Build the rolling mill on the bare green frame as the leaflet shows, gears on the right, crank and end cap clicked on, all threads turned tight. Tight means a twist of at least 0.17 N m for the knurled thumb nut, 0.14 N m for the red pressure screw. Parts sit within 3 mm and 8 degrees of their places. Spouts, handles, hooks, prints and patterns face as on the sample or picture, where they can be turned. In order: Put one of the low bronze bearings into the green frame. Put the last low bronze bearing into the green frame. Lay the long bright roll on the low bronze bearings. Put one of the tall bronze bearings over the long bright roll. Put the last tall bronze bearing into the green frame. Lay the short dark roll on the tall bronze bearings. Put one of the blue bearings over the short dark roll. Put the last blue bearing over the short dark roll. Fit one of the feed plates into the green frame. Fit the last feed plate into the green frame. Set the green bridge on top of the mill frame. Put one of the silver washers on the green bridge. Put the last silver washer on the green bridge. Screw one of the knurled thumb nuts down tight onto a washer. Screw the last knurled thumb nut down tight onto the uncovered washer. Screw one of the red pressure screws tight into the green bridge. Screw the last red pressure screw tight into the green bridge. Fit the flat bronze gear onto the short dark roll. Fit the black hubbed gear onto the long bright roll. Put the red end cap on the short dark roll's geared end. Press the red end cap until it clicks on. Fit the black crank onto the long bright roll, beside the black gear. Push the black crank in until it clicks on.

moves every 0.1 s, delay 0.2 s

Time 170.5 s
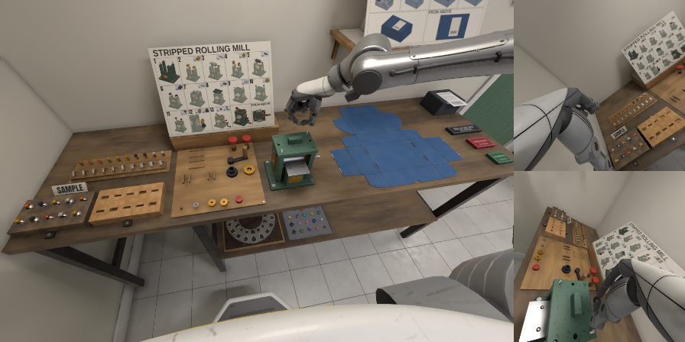C551 R537597375495600502409495542002t518538622i519564624m507548569r489546562e627521311 L360539305500600500516500401104t509510633i525388635m506387635r489387631e347546215 E491551

R504516501
hold
hold
R501499499t500505499
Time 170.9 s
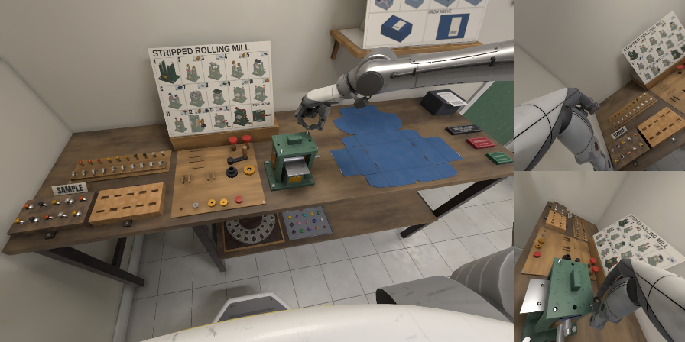C551 R544605378496600502409496542002t518538622i519564624m507548569r489546562e628524311 L360539305500600500516500401104t509510633i525388635m506387635r489387631e347546214 E491551

hold
R501501499
R501502499498501501500t500506498i501494497
R501504499
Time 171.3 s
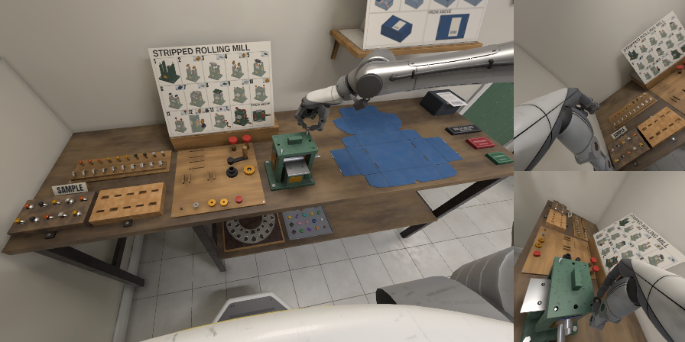C551 R544606378496600502409496542002t517537623i519564624m507548569r489546562e628524311 L360539305500600500516500401104t509510633i525388635m506387635r489387631e347546215 E491551

R501505499498500501500
R501506499
R501506499499500500500
R501507499
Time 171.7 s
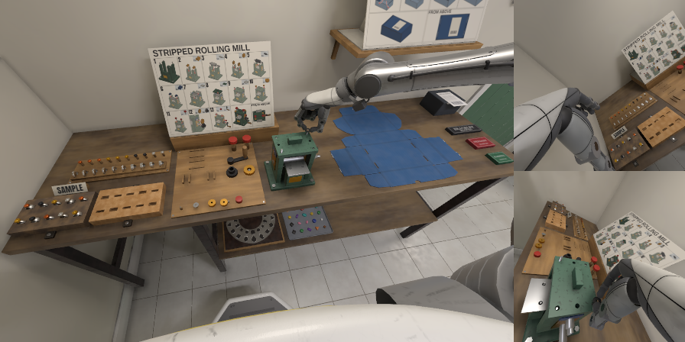C551 R544607378495600499410496542002t517537623i519564624m507548569r489546562e628525312 L360539305500600500516500401104t509510633i525388635m506387635r489387631e347546215 E491551

R501507499
R501506499
hold
hold
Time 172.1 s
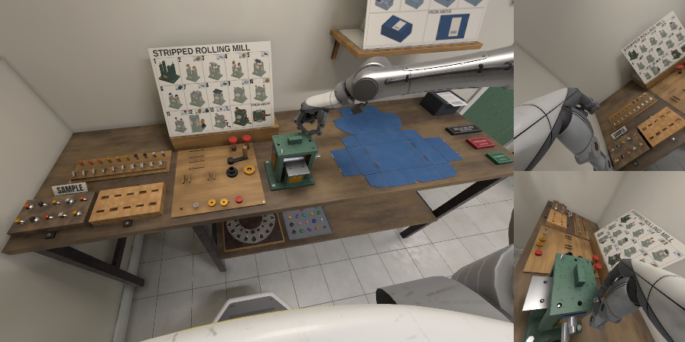C551 R544610378495600498410497542002t517537623i519564624m507548569r489546562e628526313 L360539305500600500516500401104t509510633i525388635m506387635r489387631e347546215 E491551

hold
Rt500504498i501496498
Rt500501500i500498500
Rt500499500i500501500
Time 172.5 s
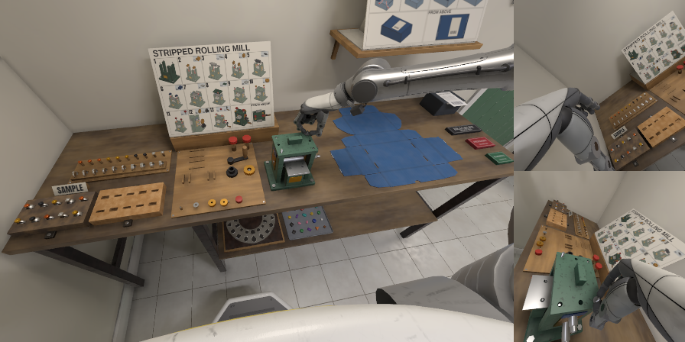C551 R544611378495600498410497542002t517537623i519564624m507548569r489546562e628527313 L360539305500600500516500401104t509510633i525388635m506387635r489387631e347546215 E491551

hold
Rt500499500i500502500
Rt500498500
Rt499495500i499504500
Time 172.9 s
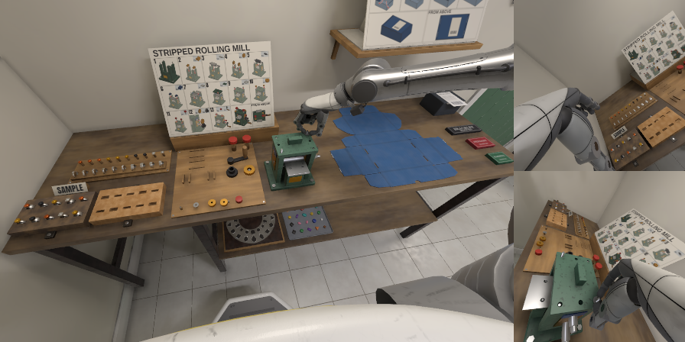C551 R544611378495600498410497542003t517537622i519564624m507548569r489546562e628527313 L360539305500600500516500401104t509510633i525388635m506387635r489387631e347546215 E491551

Rt499491500i499509500m500499503r500499503
Rt498491500i498509500m500499506r500499506
Ri499507500m500500507r500499506
R500498499t500498500m500500506r500499505
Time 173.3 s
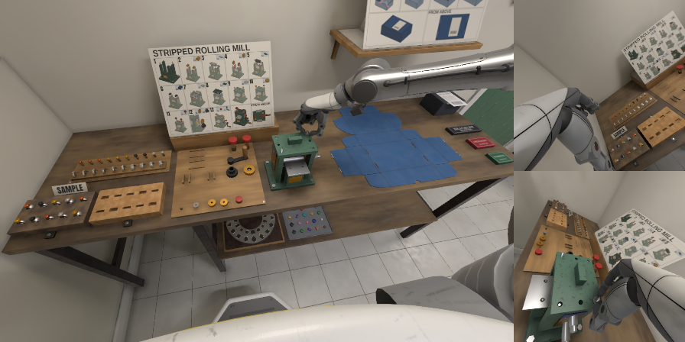C551 R544611378495600498410497542007t517534622i519567623m507548569r489545562e628527313 L360539305500600500516500401104t509510633i525388635m506387635r489387631e347546215 E491551

R500491499t500502500m500500505r500499504
R500481499t500501500
R500468499t500504499i500496499m500500499r500500499
R497461497t500501500i500499500m500500501r500500501e500484494
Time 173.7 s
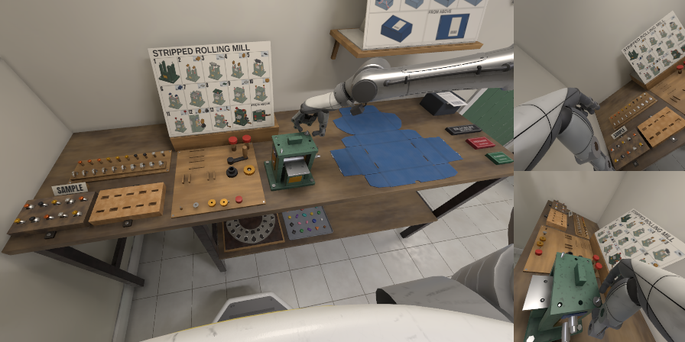C551 R544611378496600498410497542018t516527622i517575623m507547578r489544569e628526313 L360539305500600500516500401104t509510633i525388635m506387635r489387631e347546215 E491551

R483468489r500500501e495484499
R465483481t500503500i500498500m500500501r500501500e488488508
R454501476t500499500i500499500r500500501
R452512475t500501500i500499500r500499500
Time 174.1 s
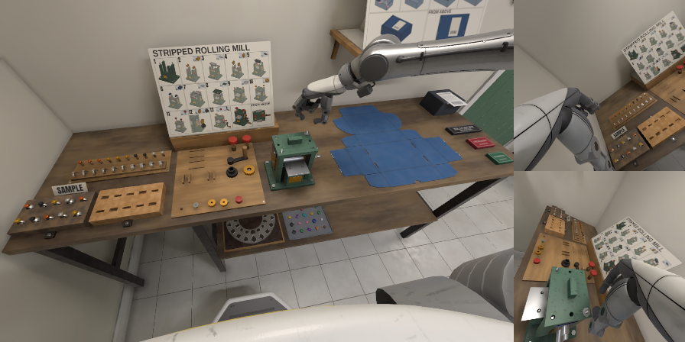C551 R541597376495600499410496543014t516530622i517574623m507547580r489543571e628521310 L360539305500600500516500401104t509510633i525388635m506387635r489387631e347546215 E491551

R452518474501500500500t500498501i500500501r500500501
R452519473t500499500
R452519472t500499500
R453519473
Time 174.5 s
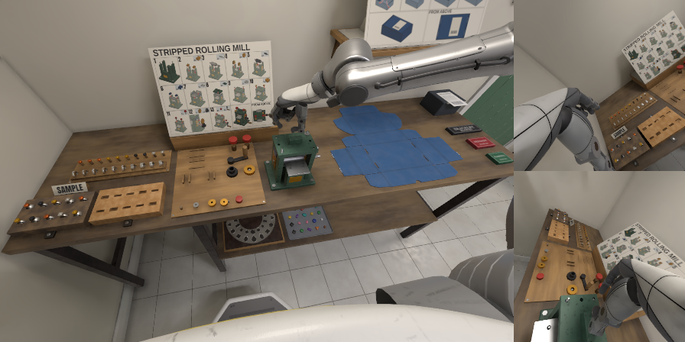C551 R522600367497600499410497543013t516530622i518573623m507547580r489543571e621521318 L360539305500600500516500401104t509510633i525388635m506387635r489387631e348546215 E491551

R453518474
R452518474501500501500
R452518474e462531526
R453518474e460530524
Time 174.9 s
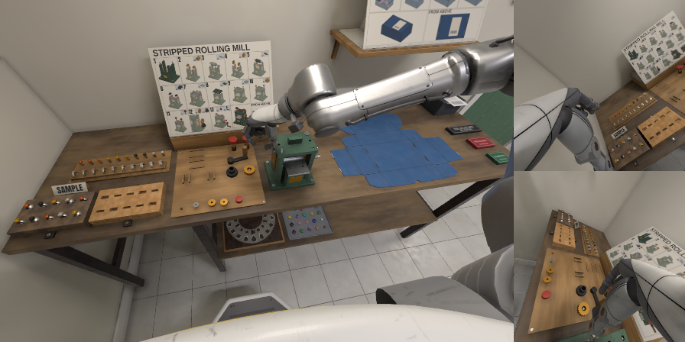C551 R502608356497600499410497543014t516529622i518573624m507547580r489544572e610532329 L360539305500600500516500401104t509510633i525388635m506387635r489387631e348546215 E491551

R453518475
R453518474
R453518474501500500500
R453518474
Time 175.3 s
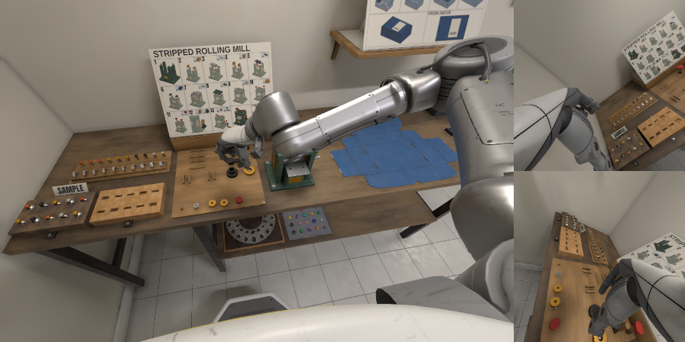C551 R483616346497600500410497543014t516529622i518573624m507547580r489544572e594546339 L360540305500600500516500401104t509510633i525388635m506387635r489387631e348547215 E491551

R455522475e449530508
R459527477e453530504
R468533482
R479537487501500501500
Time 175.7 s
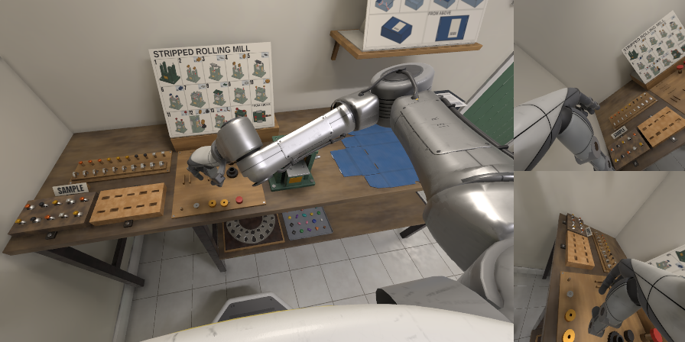C551 R463624336497600500410497543014t516529622i518573624m507547580r489544572e574558344 L360540305500600500516500401104t509510633i525388635m506387635r489387631e348547215 E491551

R491533493
R498523497
R501512499
hold
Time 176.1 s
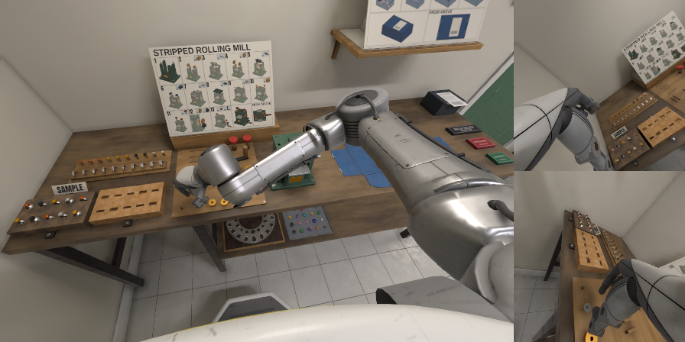C551 R453638331497600501410497543014t516529622i518573624m507547580r489544572e562571343 L360539305500600500516500401104t509510633i525388635m506387635r489387631e348546215 E491551

hold
hold
R501503500
R501508500
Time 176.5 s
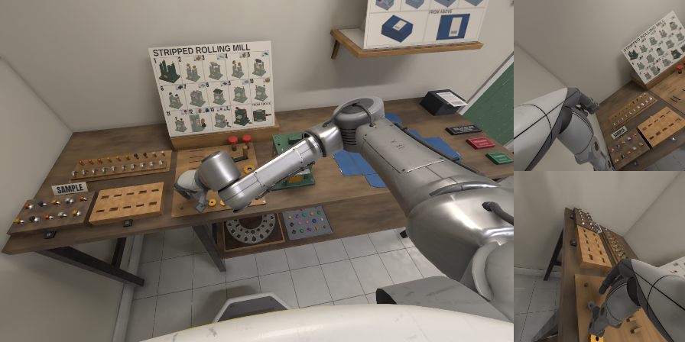C551 R453641331497600501410496543014t516529622i518573624m507547580r489544572e562574342 L360539305500600500516500401104t509510633i525388635m506387635r489387631e348546215 E491551

R501511499
R501510499
R501508499
R501507499
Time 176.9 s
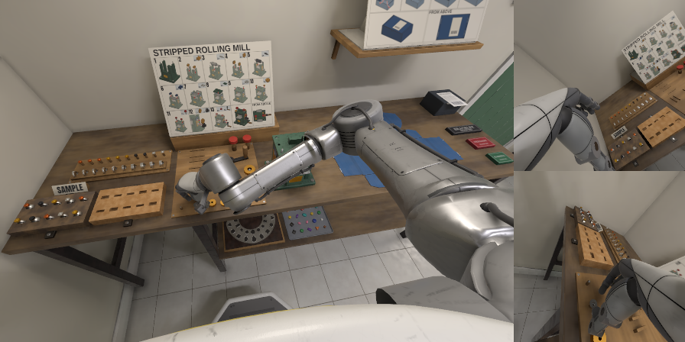C551 R453644331497600501410496543014t516529622i518573624m507547580r489544572e562577341 L360539305500600500516500401104t509510633i525388635m506387635r489387631e348546215 E491551

hold
R501501500
hold
Rt500503500i500496500
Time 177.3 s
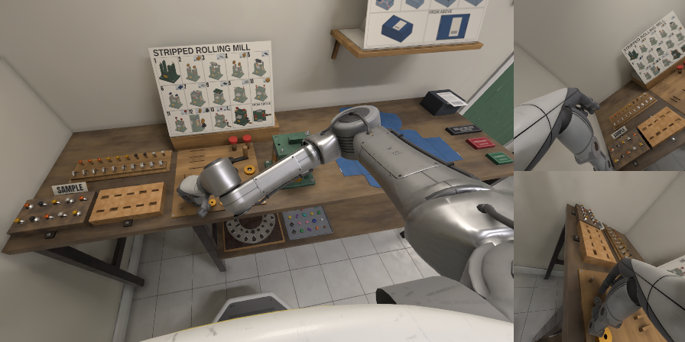C551 R453647330497600501410496543014t516529622i518573624m507547580r489544572e562579340 L360539305500600500516500401104t509510633i525388635m506387635r489387631e348546215 E491551

Rt501505500i501494500
hold
Rt501505500i501494500
Rt501505500i501495500
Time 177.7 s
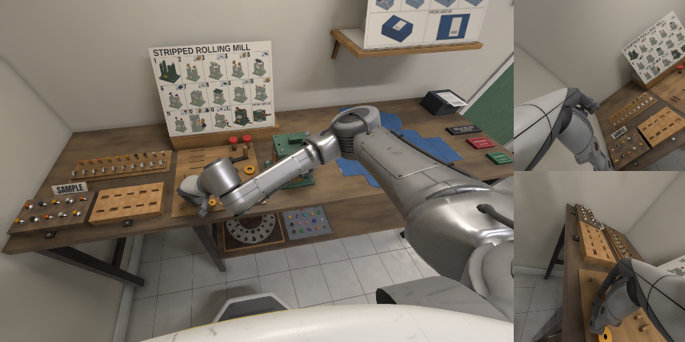C551 R453647331496600501410496543009t517533622i518568624m507547580r489544572e562579340 L360539305500600500516500401104t509510633i525388635m506387635r489387631e348546215 E491551

Rt501505500i501494500
Rt500501500i500499499
Rt500503499i500496498m500500499r500500498
Rt500505498i500495497m500500496r500500497
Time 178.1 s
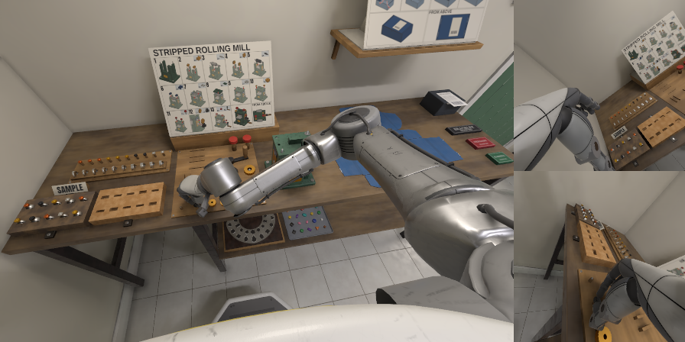C551 R453647331496600501410496543002t517537623i519564625m507547580r489544572e562579340 L360539305500600500516500401104t509510633i525388635m506387635r489387631e348546215 E491551

Rt500505498r500500497
Rm500500497r500500497
Rm500500497r500500497
Rm500500497r500500497
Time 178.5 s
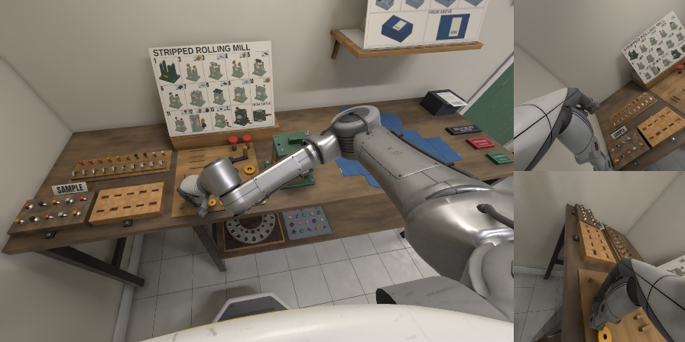C551 R453647331496600501410496543002t517537622i519563624m507547576r489544569e562579340 L360539305500600500516500401104t509510633i525388635m506387635r489387631e348546215 E491551

hold
Rm500500497r500501497
R502495500e498493502
R503487500500499500500
R512479504500497500500t500505499i501496499m500501499r500501498
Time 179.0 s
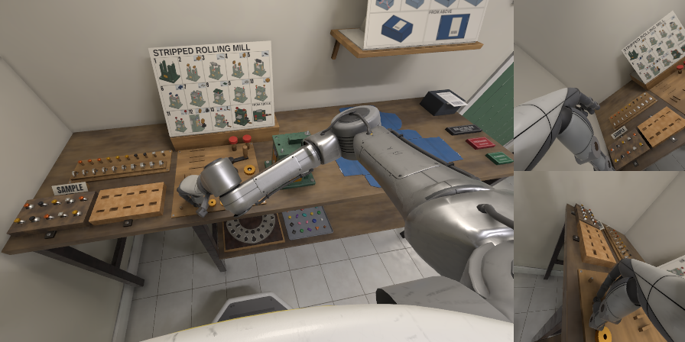C551 R453647331496600501410496543002t517537622i519563624m507547572r489544565e562579340 L360539305500600500516500401104t509510633i525388635m506387635r489387631e348546215 E491551

R528475509500494500500t500503499i500497499m500501500r500501500
R541472515500491500500t500503499m500500501r500500501
R548471517500490500500t500503499m500500502r500499502e545452502
R549470517500490500500t500503499i501497499m500500502
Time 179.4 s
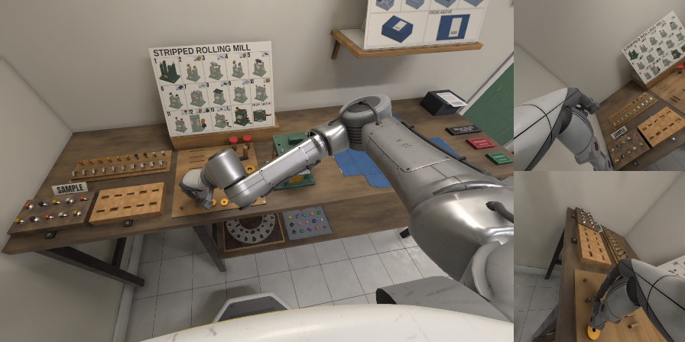C551 R458640333496600502408496539002t517537622i519563624m507548570r489546562e568571342 L360540305500600500516500401104t509510633i525388635m506387635r489387631e348546215 E491551

R549470517499489500500i501496499
R549469517499489500500t500504499
R550469518499489499500t500505499i501495498m500500499r500501499
R550470518499489499500t500505498i501494497m500500498
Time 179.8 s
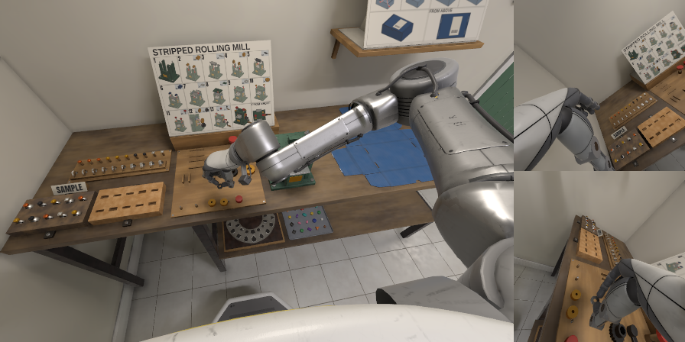C551 R476628340496600501403496525002t518538622i519563624m507548573r489545564e587552341 L360539305500600500516500401104t509510633i525388635m506387635r489387631e348546215 E491551

R549470517499489499500t500506498r500501498e512418479
R542474515499491500500t500506498
R531479512500494500500t500506498m500500499e486433483
R522486509500496499500e480451488
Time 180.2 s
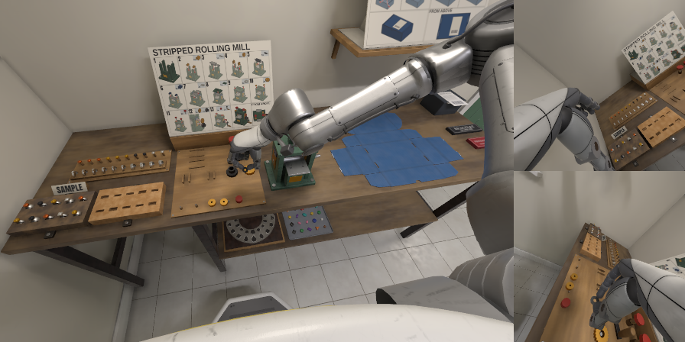C551 R494618346496600500401496512001t518538622i519563624m507548571r489546563e600525334 L360539305500600500516500401104t509510633i525388635m506387635r489387631e348546215 E491551

R518489507500497499500e496477491
R517489506500497499500e519506493
R520489505500496499500t500504499i500496498e533524493
R529485509500494499500t500503499m500500501r500500501
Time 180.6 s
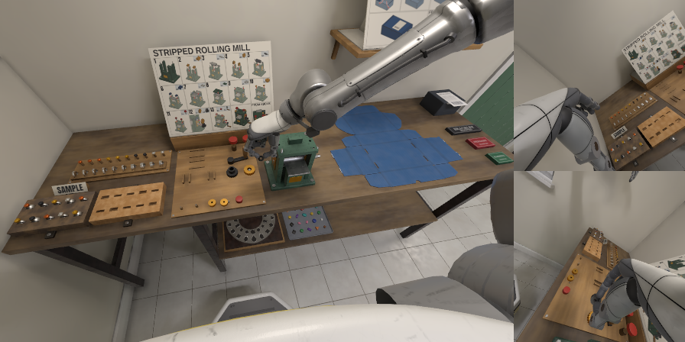C551 R506610352495600500400495503001t518538622i519563624m507548570r489546562e597505328 L360539305500600500516500401104t509510633i525388635m506387635r489387631e348546215 E491551

R536481512500492499500t500504499m500500502r500499502
R530489509500493500500t500504499
R518502505t500504498m500500502
R507508503t500504498i501495498
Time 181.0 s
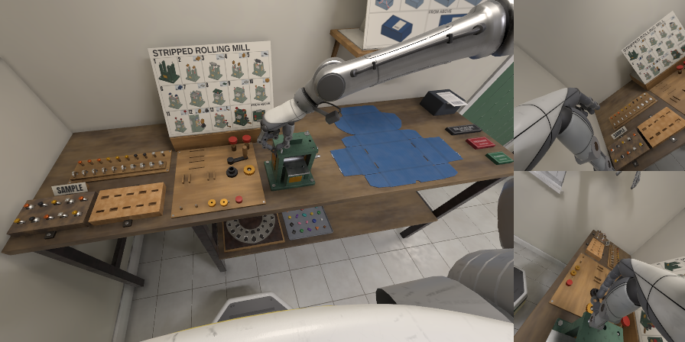C551 R517604355496600500400496495001t518538622i519563624m507548571r489546563e612515322 L360539305500600500516500401104t509510633i525388635m506387635r489387631e347546215 E491551

Rt500504499i501496499r500500501
Rt500504499i501496498
Rt500504499
Rt500503499
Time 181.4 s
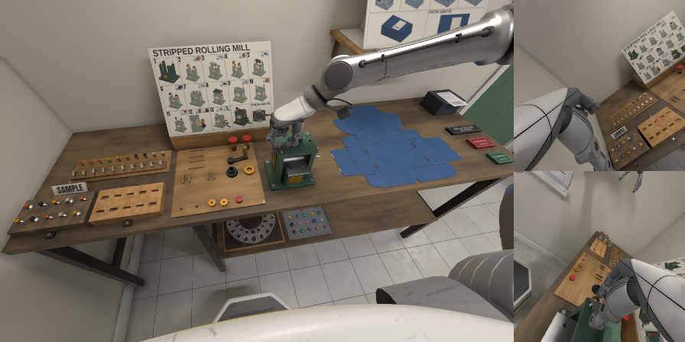C551 R521605357496600500400496492001t518538622i519563625m507548573r489545564e616519321 L360539305500600500516500401104t509510633i525388635m506387635r489387631e348546215 E491551

R502501499500499499500
R501503500
R501505501
R501507500
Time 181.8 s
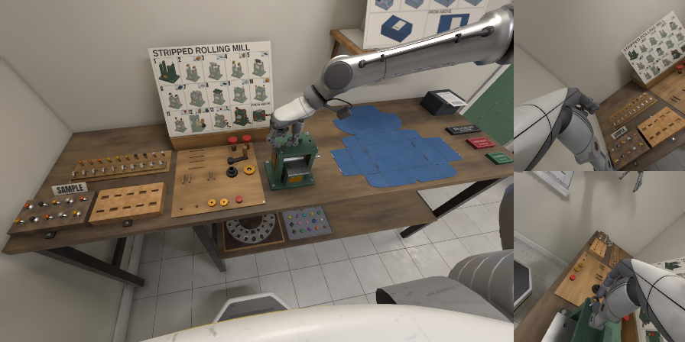C551 R521606357496600500400496491001t518538622i519563624m507548573r489545565e615518322 L360539305500600500516500401104t509510633i525388635m506387635r489387631e347546215 E491551

R501507499
R501507499
Re496500503
R502501498
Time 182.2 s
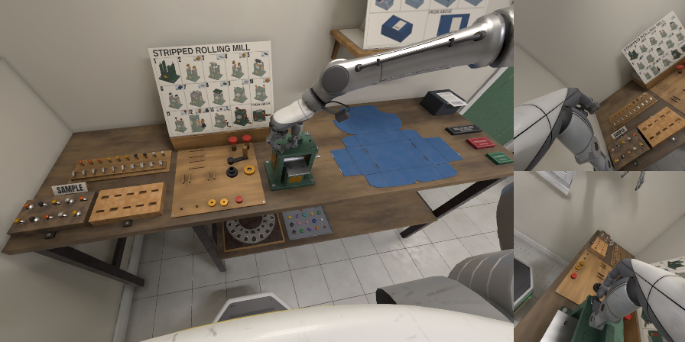C551 R521608357497600500400497491001t518538622i519563624m507548573r489545565e615520322 L360539305500600500516500401104t509510633i525388635m506387635r489387631e348546215 E491551

R501499498
hold
Rt499503499i500497499
Rt500501500i500499500
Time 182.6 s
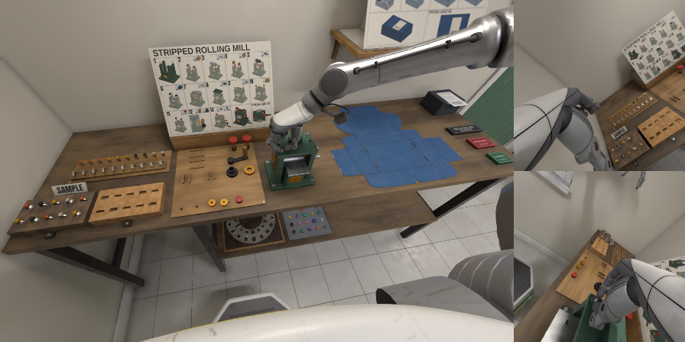C551 R521610357497600499400497491001t518538622i519563624m507548573r489545565e614519323 L360539305500600500516500401104t509510633i525388635m506387635r489387631e348546215 E491551

Rt500499500i500501500
hold
Rt500498500i500501500
Rt499497500i499504500m500500502r500499502
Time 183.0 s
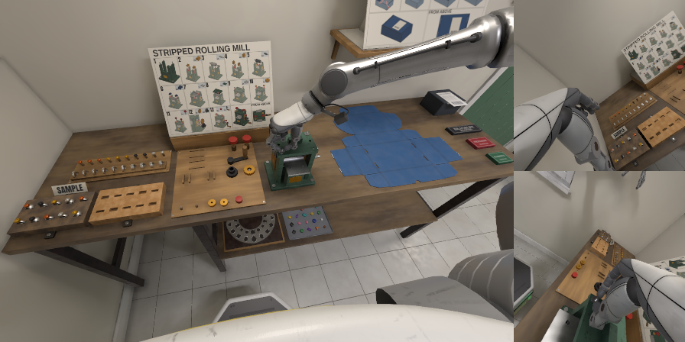C551 R521610357497600500400497491001t518538622i519563624m507548573r489545565e614519323 L360539305500600500516500401104t509510633i525388635m506387635r489387631e348546215 E491551

Rt499494500i499507500r500499504
Rt499494500i499506499m500501504r500499505
Rm500500502
Rm499499505r500500502
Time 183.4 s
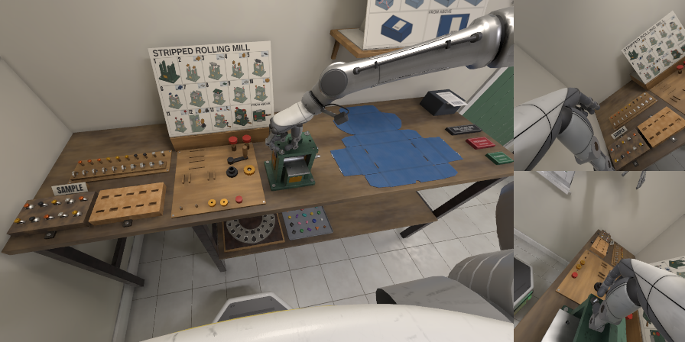C551 R521610357497600500400497491007t517534622i518568624m507548574r489544567e614519323 L360539305500600500516500401104t509510633i525388635m506387635r489387631e348546215 E491551

R501499499r500500501
R501494499m500500502
R501489499m500500501
R501486499
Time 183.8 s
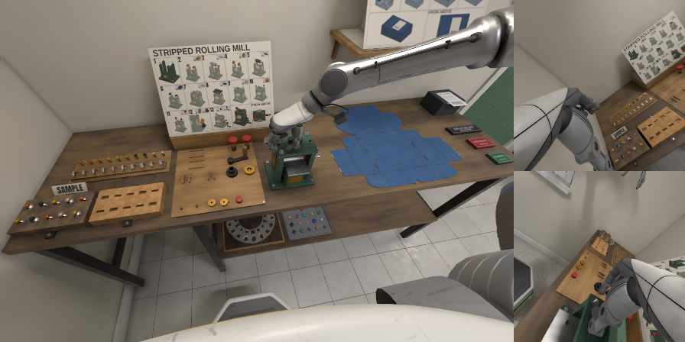C551 R521610357497600500400497491013t516530622i518571623m506547579r489544571e614519323 L360539305500600500516500401104t509510633i525388635m506387635r489387631e348546215 E491551

R501487499
R501491499
hold
hold
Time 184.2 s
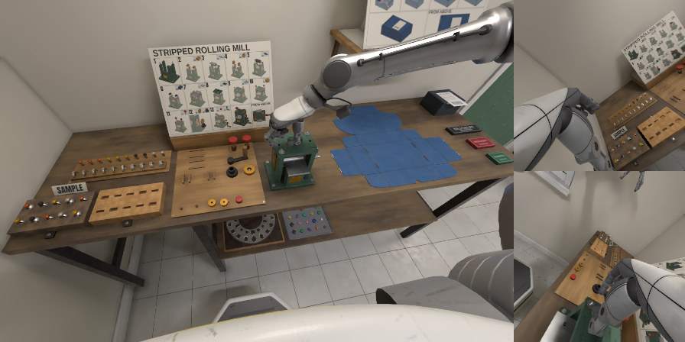C551 R521605357497600500400497491013t516530622i518571624m507547580r489544571e615518322 L360539305500600500516500401104t509510633i525388635m506387635r489387631e348546215 E491551

hold
Ri500501501
Rt498494506i499509508m500501511
Rt496481512i501522512m499510532
Rt494468511i505530510m498540549
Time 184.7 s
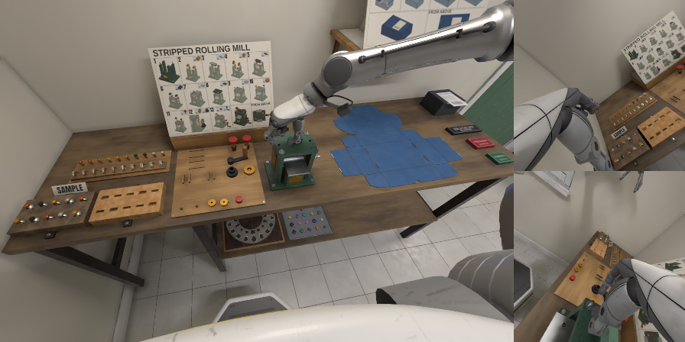C551 R521604357497600500400497491014t516530623i518573625m507547581r489544571e615518321 L360539305500600500516500401104t509510633i525388635m506387635r489387631e348546215 E491551

Rt494468504i508528503m499555541
Rm501550519
Ri504507498m502530503
Rt500497499
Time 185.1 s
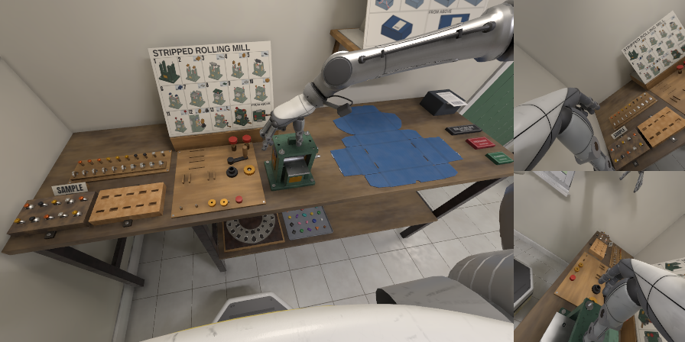C551 R521604357497600500400497491089t509495634i523608636m505593635r489544571e615518321 L360539305500600500516500401104t509510633i525388635m506387635r489387631e348546215 E491551

hold
R501495499t500502501i500495501m500495500
R500488499t501506501i500491501m500491500
R492484495500497500500t501509501i500489501m500488500
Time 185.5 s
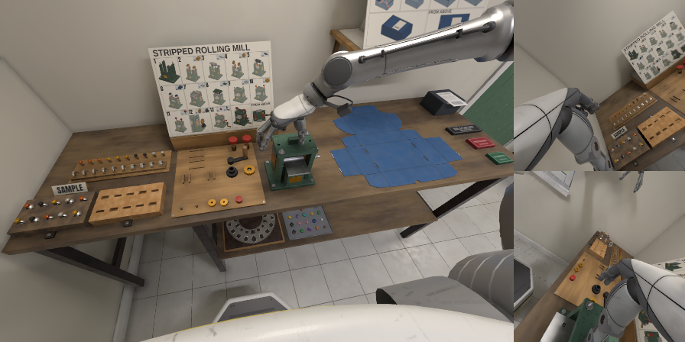C551 R521604357497600500400497491104t509490633i526612635m507612635r489544571e615518321 L360539305500600500516500401104t509510633i525388635m506387635r489387631e348546215 E491551

R477488488500492500500t502510500i500490500m500489500e482494511
R463499482500488499500t502510500i500490500m500489500
R455511480501486499500t502510500i500490500m500490500
R453518479501486499500t502510500i500490500m500490500
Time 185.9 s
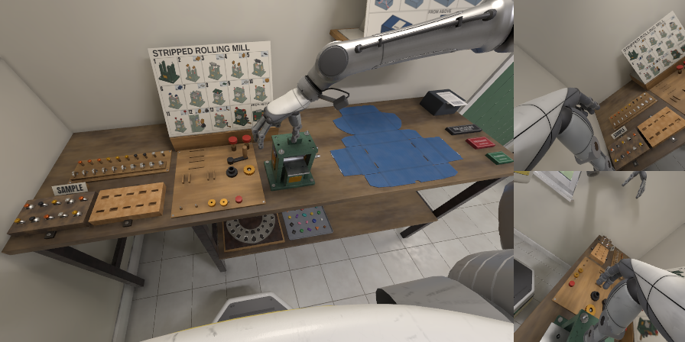C551 R515599355497600499401497484080t511502634i526598636m507598635r489544571e613516322 L360539305500600500516500401104t509510633i525388635m506387635r489387631e347546215 E491551

R453520478500486500500t502510500i500490500m500490500e454513528
R454520477500485500500t502510500i500490500m500489500e451514526
R454521477500485500500t502510500i500489500m500489500e451516523
R454522478500485500500t502510500i500494499m500495500e450522521
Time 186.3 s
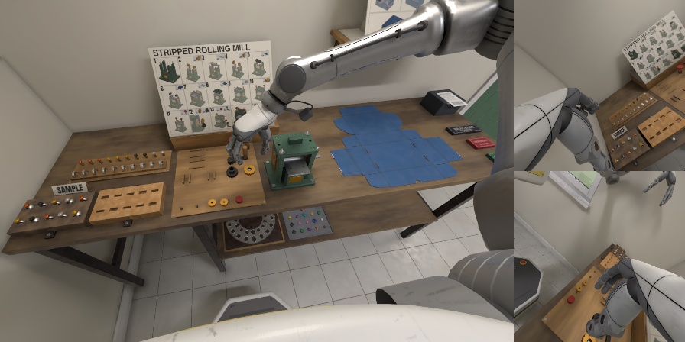C551 R496607346499600499407499464054t513514634i526585636m507584635r489544571e597518333 L360539305500600500516500401104t509510633i525388635m506387635r489387631e348546215 E491551

R455524478500486500500t501508500i500495499m500496500e450524518
R459529480501487500500t500502499i500496499m500497499e451528515
R465536482501489501500t500499500i500500501m500499500e457531511
R473541486501491501500t500501500i500500501m500499500e462535508
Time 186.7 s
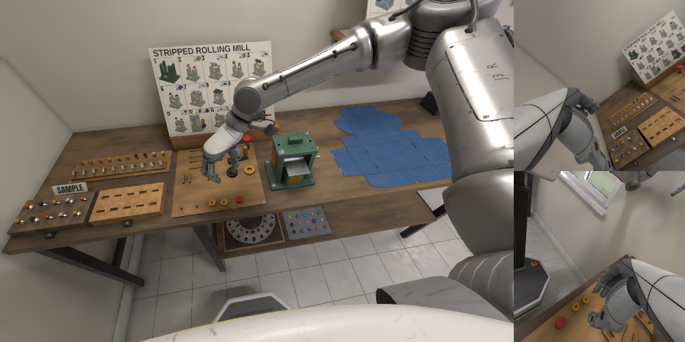C551 R477617337501600499416500446034t514525634i526575635m507576635r489544571e576526342 L360540305500600500516500401104t509510633i525388635m506387635r489387631e348546215 E491551

R482544490500494501500t500502500i499500500e472535505
R490540494500497501500t500500501i500499499
R497530497t500499500i500499500
R500517499501499500500t500504500i500497500m500498500r500500499
